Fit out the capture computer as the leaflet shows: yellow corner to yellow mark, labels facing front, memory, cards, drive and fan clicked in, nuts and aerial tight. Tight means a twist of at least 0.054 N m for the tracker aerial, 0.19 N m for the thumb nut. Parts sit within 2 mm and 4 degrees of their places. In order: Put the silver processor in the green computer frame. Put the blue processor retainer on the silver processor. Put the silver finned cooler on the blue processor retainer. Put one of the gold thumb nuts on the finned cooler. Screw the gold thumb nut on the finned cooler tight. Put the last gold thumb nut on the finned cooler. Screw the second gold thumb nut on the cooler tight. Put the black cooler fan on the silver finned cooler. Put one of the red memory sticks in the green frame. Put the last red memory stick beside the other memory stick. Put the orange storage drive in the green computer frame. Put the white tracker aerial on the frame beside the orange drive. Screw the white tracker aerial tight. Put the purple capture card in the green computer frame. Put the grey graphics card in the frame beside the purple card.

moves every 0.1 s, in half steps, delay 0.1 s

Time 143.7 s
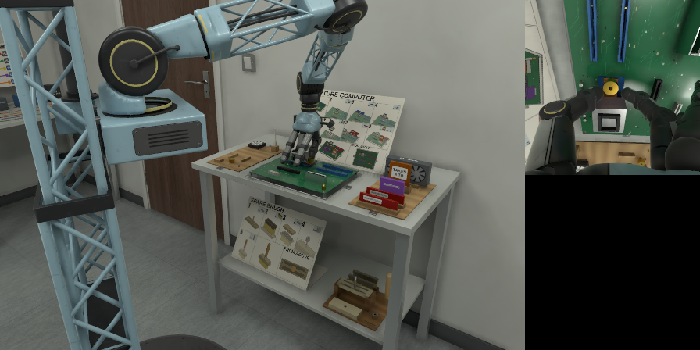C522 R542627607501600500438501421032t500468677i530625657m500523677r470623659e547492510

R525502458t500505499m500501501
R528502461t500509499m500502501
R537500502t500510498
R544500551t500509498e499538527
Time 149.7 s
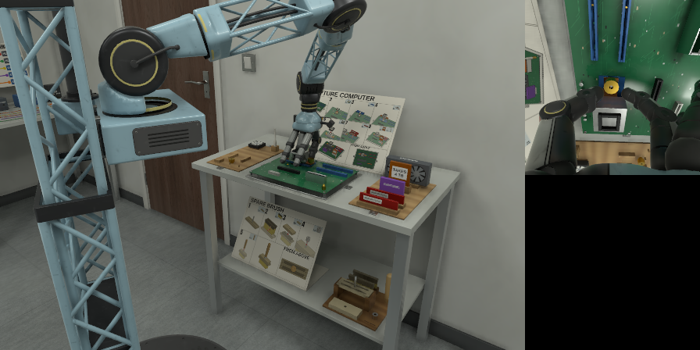C522 R542627607501600500438501421031t500469677i530625657m500524678r470623658e547492511

R525502456m500501500e516502459
R527504456t500508499e513498462
R524502485t500511498e506506489
R522500524t500510498
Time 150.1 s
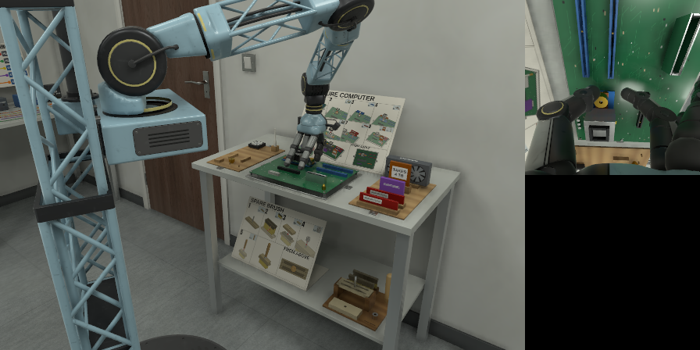C522 R547627600501600500438501421030t500471676i530625657m500525678r470623658e549492505

R515500532t500503499
Rt500499500
R498498499
R497500501
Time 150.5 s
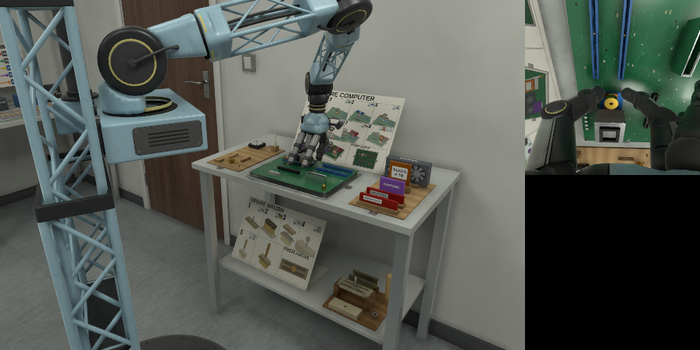C522 R549627604500600499438500421027t500475675i530625657m500525678r470623658e548494507

hold
R491502508500486500500
R477500518500460500500
R472502522500454500500t500503500m500497500r500502498
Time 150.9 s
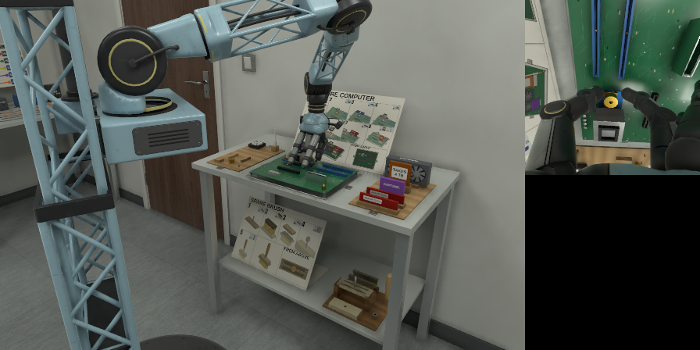C522 R547627606500600500448500415028t500473676i530625657m500525678r470623658e548494509

R482502515500472500500t500504500m500496500
R497500503t500504500m500496500
Rt500504500m500496500r500502498
Rt500499500m500496500
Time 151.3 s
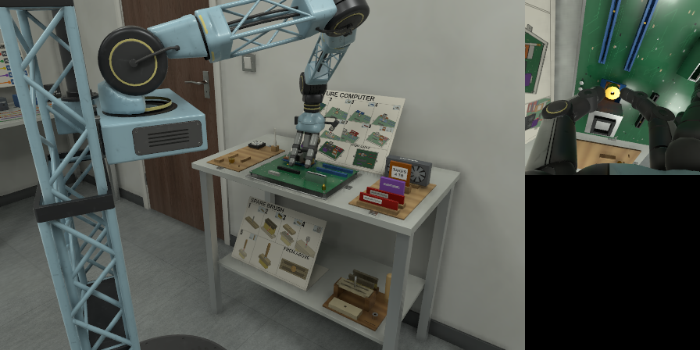C522 R545628608500600499459500409022t500476676i530625657m500522678r470622659e548495511

Rt500510497i500497502m500485495r500501499
Rt500520492i500493506m500470486r500497502
Rt500529486i500493506m500459476r500494505
R500498500500514500500i500492506m500460477r500492506e501500498
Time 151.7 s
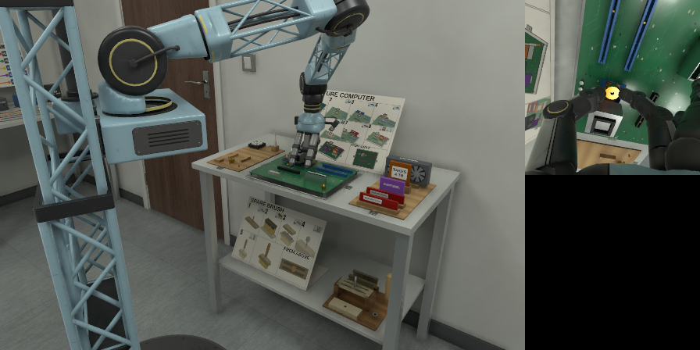C522 R545628608500600499458500409018t500478675i530619661m500519677r470617664e548495510

R503498499500540500500t500528486i500492506m500459477r500494505
R503498497500560500500t500528487i500492506r500495503
R501496496501570498500i500492505r500498501e494484506
R501498498500572500500i500492505r500498501
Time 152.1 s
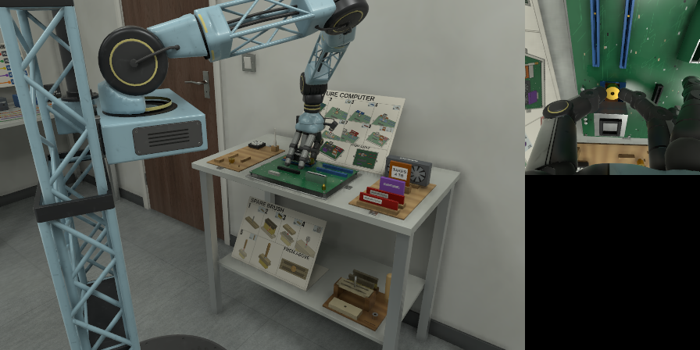C522 R545628608501600500430500429016t500479675i530610668m500518677r470609670e547493512

R501498498500572500500i500492505r500494503
R498498499500556500500i500492505r500494504
R498498499500530500500i500492505r500494504
R498498499i500494503r500495503
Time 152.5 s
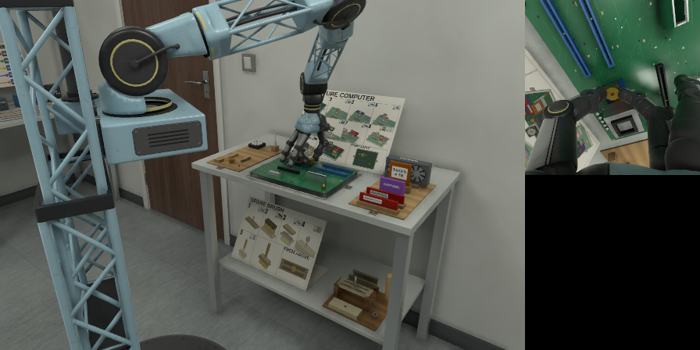C522 R545628608501600500409500459016t500479675i530601674m500518677r470604673e545491513

Rr500499501
hold
Rt500521491i500499500m500469485r500500499
Rt500507497i500501500m500489496r500499500
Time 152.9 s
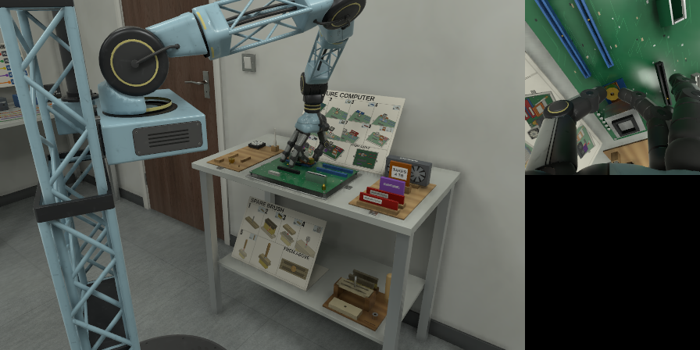C522 R545628608500600500408500460016t500479675i530597675m500518677r470602674e545491513

Rt500499500i500501500m500500501r500499500
Rm500501500
hold
Rt500500499m500501499
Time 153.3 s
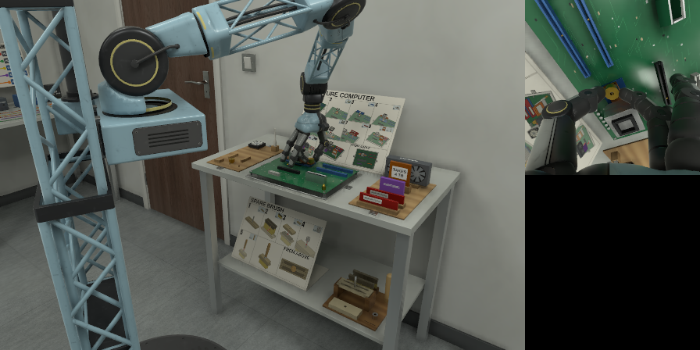C522 R545627608500600500408500460022t500476675i530598675m500521677r470601674e545491513

Rt500498499m500502499
hold
Rm500502500
Rt500499500
hold
Rt500500501i500510494m500501501r500508495
R500498500500494500500t500499501i500515491m500502501r500515490
R500498500500464500500i500516490r500515490
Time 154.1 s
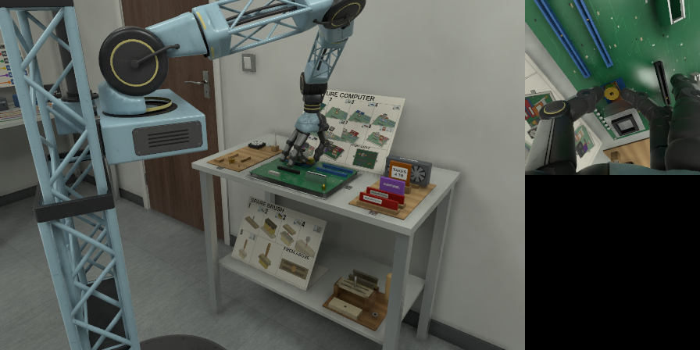C522 R545627608500600500409500459026t500474675i530605671m500523678r470607670e545491513

R500500500500432500500i500515489r500514490e511520487
R501502498500412500500i500512490m500501500r500510492
R501500498501408498500i500510492r500507494
R500500500501424498500t500502500m500497500r500504496e508516488
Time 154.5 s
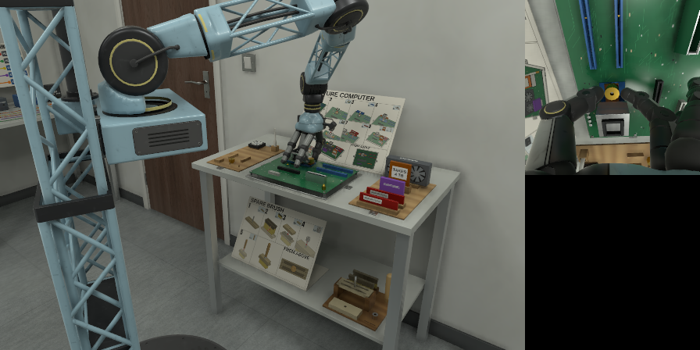C522 R545627608500600500443500418028t500473675i530621660m500524678r470621660e547494511

R500500500500458500500t500504500i500503497m500495500
hold
Rt500504500m500495500
Rt500499500m500499500
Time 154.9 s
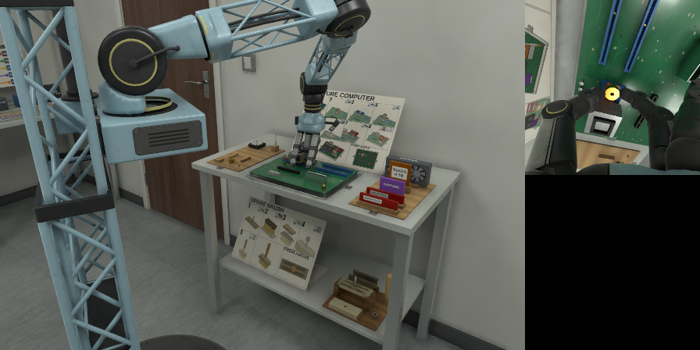C522 R545628608500600499460500409021t500476676i530621660m500521678r470620661e548496510

Rt500509497i500503497m500485494r500503498
Rt500519492i500500499m500470485r500499501
Rt500528487i500496503m500458476r500495504
R500498500500512500500i500494504m500460477r500492506
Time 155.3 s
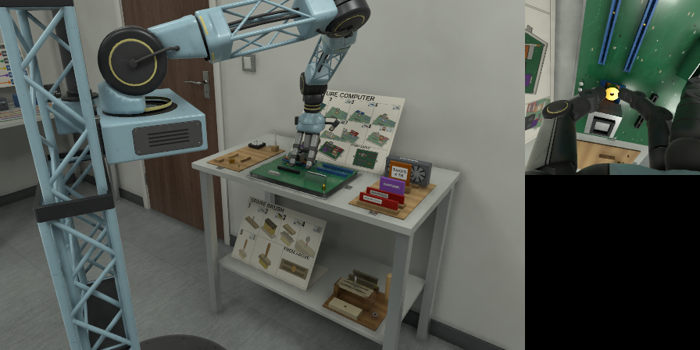C522 R545628608500600499459500409017t500478675i530615665m500518677r470620661e548496510

R500498500500538500500i500495504r500492506
R499498502500560500500i500497502m500460478r500492506
R498496499500570500500r500492505e492484510
R498498499500572500500r500492505
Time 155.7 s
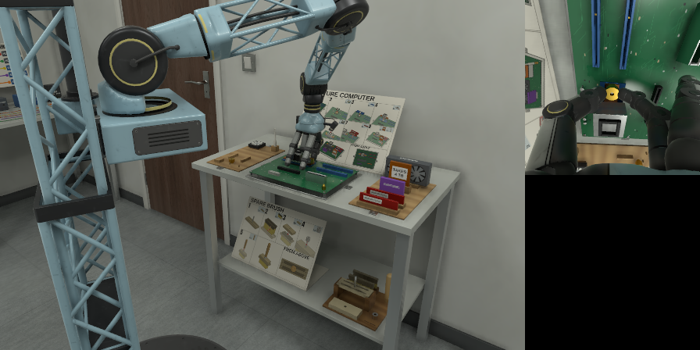C522 R545628608500600499431500428016t500478675i530609670m500518677r470610668e547493511

R500498500500572500500i500498501
R500496500500558500500i500496502r500494503
R500496500500534500500t500527488i500495503r500494503
Ri500495503r500494503
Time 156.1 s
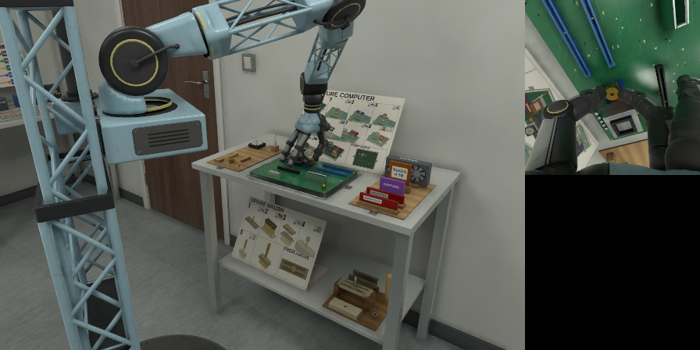C522 R545628608500600499410500457017t500478675i530606671m500518677r470603672e545491513

Ri500495503r500494503
R498498499
Rt500522491i500499501m500467484
Rt500509497i500501499m500486495r500501500
Rt500499500i500502499m500500501r500503499
Rm500501500
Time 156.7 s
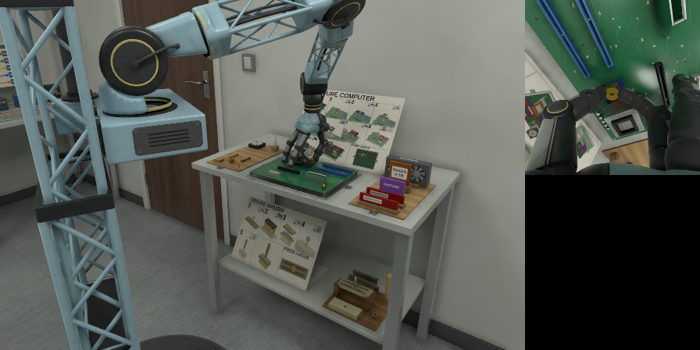C522 R545628608500600499409500459018t500477675i530601674m500519678r470598675e545490514

Rr500501499
Rt500500499m500500499
Rt500498499m500502499
Rm500503499
Rt500498500
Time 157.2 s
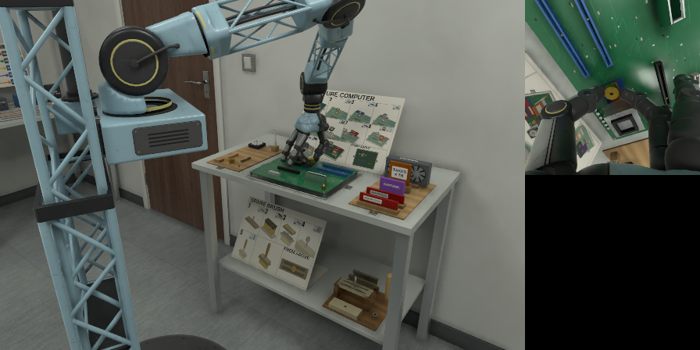C522 R545627608500600499409500460023t500474675i530603673m500521677r470599674e545490514

Rm500501500
Ri500501499r500502499
Ri500511493m500502501r500513492
Ri500516489r500518489
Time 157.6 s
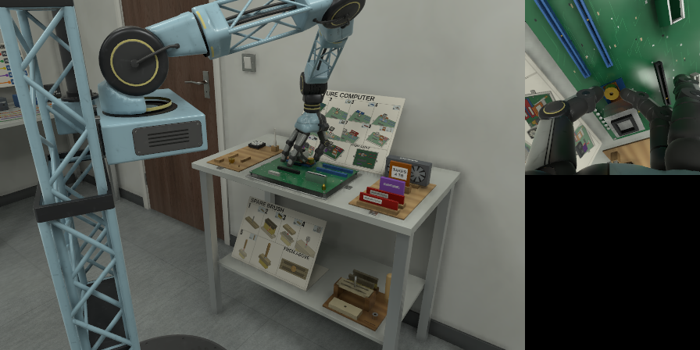C522 R545627608500600499408500460026t500473675i530603673m500523677r470600674e545490514

Rt500499501i500516488r500518488
Ri500511491r500513490
Ri500505496m500501500r500508493
Ri500505496r500506495
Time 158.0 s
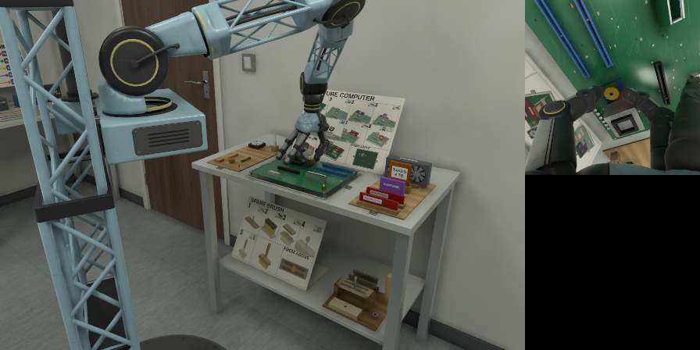C522 R545627608500600499408500460029t500472676i530619662m500525678r470621660e545490514

Ri500505496
Ri500504496
Ri500503497
R500484500i500503497e503498492
R500454500i500505496
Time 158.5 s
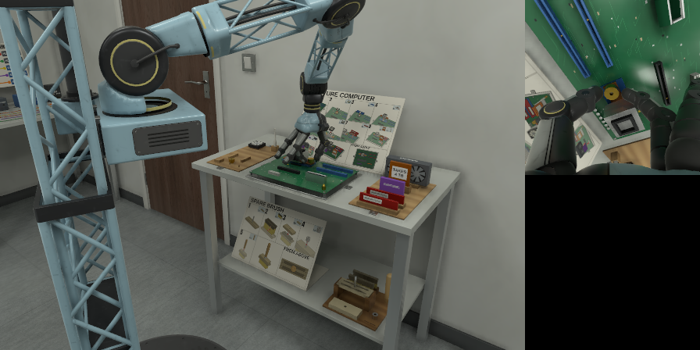C522 R545627608500600499408500460030t500472676i530621660m500525678r470625657e545490513

R486432504t500499500m500502500
R454430512500496500500
R415448527499492502500i500501499
R387474534499490502500t500499500e473478542
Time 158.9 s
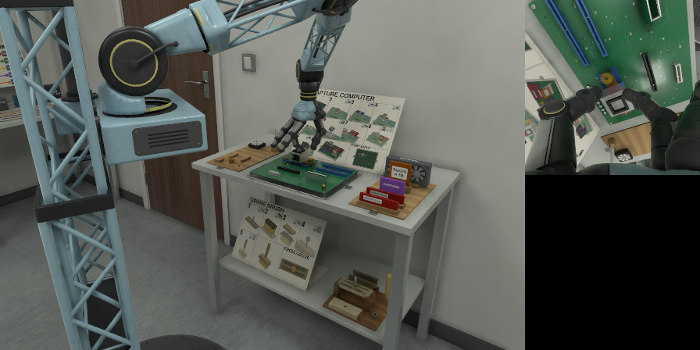C522 R536614610500600500409500458032t500471676i530625656m500527678r470625657e542481513

R374496538499490502500e471492556
R369506539499490502500e468500563
R369510539499488504500e464504570
R367516538499488504500e463514572
